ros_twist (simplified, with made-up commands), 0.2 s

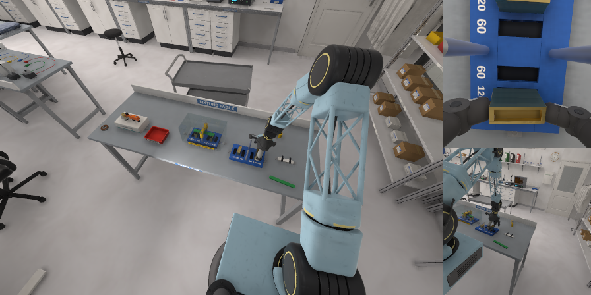R 666 190 63, -2 15 -99, 100 1 -2, 50, tips 0 -38 163, 30 95 176, 0 36 163, -30 95 176. Base. Camera 10 226 963, 56 18 -81, 31 -95 0

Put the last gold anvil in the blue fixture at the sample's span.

twist: {linear: {x: -0.001, y: -0.004, z: -0.026}, angular: {x: -0.04, y: -0.17, z: -0.04}}
gripper: {position: 0.035}
thumb: {thumb_x: 0.000, thumb_y: 0.000, thumb_z: 0.000}
index: {index_x: 0.000, index_y: 0.000, index_z: 0.000}
middle: {middle_x: 0.000, middle_y: 0.000, middle_z: 0.000}
ring: {ring_x: 0.000, ring_y: 0.000, ring_z: 0.000}
cmd_vel: {linear: {x: 0.000, y: 0.000}, angular: {z: 0.00}}
